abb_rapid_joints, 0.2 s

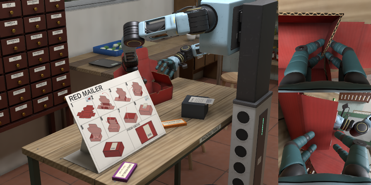R joints 18 49 -48 97 121 -40 -95, 438 -75 127, 20 91 -36, -4 37 93, 45, tips 19 -31 131, 19 30 130, -19 30 131, -19 -29 131. L joints 78 22 -120 74 96 -62 -49, 449 133 20, -17 3 -98, 18 98 0, 0, tips 19 9 131, 19 -6 131, -19 -6 130, -19 8 130. Torso joints 773. Base. Camera -692 1664 739, 56 -76 -33, -81 -59 -1
T_ROB_R: MoveAbsJ [17.8,48.8,-47.7,96.6,121.4,-39.7,-94.6], vmax, fine, tool0;
T_ROB_R: g_MoveTo 44.5;
T_ROB_R: Set_thumb [18.7,-30.6,130.7];
T_ROB_R: Set_index [18.6,30.2,130.3];
T_ROB_R: Set_middle [-18.6,29.8,130.5];
T_ROB_R: Set_ring [-18.6,-29.4,130.8];
T_ROB_L: MoveAbsJ [78.4,21.6,-119.9,73.7,96.3,-61.7,-48.9], vmax, fine, tool0;
T_ROB_L: g_MoveTo 0.0;
T_ROB_L: Set_thumb [18.9,9.0,131.1];
T_ROB_L: Set_index [18.6,-6.1,130.6];
T_ROB_L: Set_middle [-18.6,-5.8,129.7];
T_ROB_L: Set_ring [-18.6,8.2,129.8];
Set_torso [773.5];
Set_base [0.0,0.0,0.0];

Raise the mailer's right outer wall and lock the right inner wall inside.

T_ROB_R: MoveAbsJ [17.7,47.2,-47.5,94.8,121.8,-40.2,-96.1], vmax, fine, tool0;
T_ROB_R: g_MoveTo 36.8;
T_ROB_R: Set_thumb [18.7,-27.6,130.3];
T_ROB_R: Set_index [18.6,24.7,129.8];
T_ROB_R: Set_middle [-18.6,24.9,130.1];
T_ROB_R: Set_ring [-18.6,-25.5,130.3];
T_ROB_L: MoveAbsJ [76.7,20.3,-119.7,70.7,97.4,-62.0,-50.8], vmax, fine, tool0;
T_ROB_L: Set_thumb [18.9,-0.8,126.9];
T_ROB_L: Set_index [18.6,4.0,125.3];
T_ROB_L: Set_middle [-18.6,5.5,125.3];
T_ROB_L: Set_ring [-18.6,-4.3,124.5];
Set_torso [772.6];
